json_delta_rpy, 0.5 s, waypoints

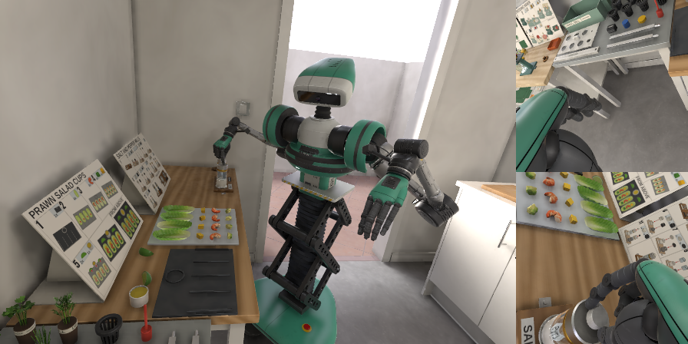R 133 -490 952, 0 0 -100, 97 23 0, 2, tips 0 35 124, 29 58 125, 6 44 70, -10 41 62, -22 40 56. L 371 386 1064, 0 0 -100, -100 0 0, 96, tips 15 12 123, 21 -106 124, 4 -106 125, -13 -107 122, -28 -104 102. Base. Camera 1052 570 1397, -71 -62 -33, -68 73 10

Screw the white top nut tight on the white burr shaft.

{"right": {"position": {"x": 0.1, "y": 0.0, "z": 0.1}, "grip": 0.00, "thumb": {"thumb_x": 11.4, "thumb_y": 3.6, "thumb_z": -0.7}, "index": {"index_x": -5.9, "index_y": -4.3, "index_z": -1.9}, "middle": {"middle_x": 0.0, "middle_y": 0.0, "middle_z": 0.1}, "ring": {"ring_x": 0.0, "ring_y": 0.0, "ring_z": 0.6}, "little": {"little_x": 0.2, "little_y": 0.0, "little_z": 0.3}}}
